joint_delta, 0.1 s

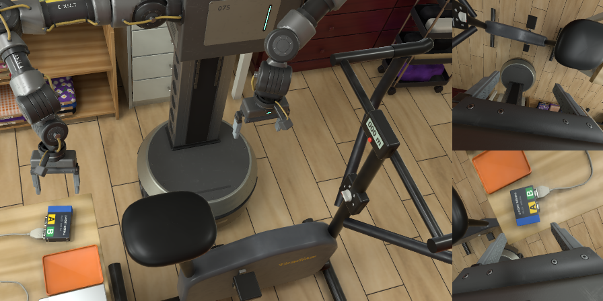R joints 1 94 -19 113 -56 -14 121, 403 -582 98, 33 -7 -94, -20 -98 0, 92. L joints 140 -13 -129 97 -33 43 -155, 455 -48 306, 0 0 -100, 0 -100 0, 110. Torso joints 740. Camera 1149 -506 1402, -49 27 -83, 29 95 14

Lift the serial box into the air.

R495490495495509489490500 L500501500501500500500500
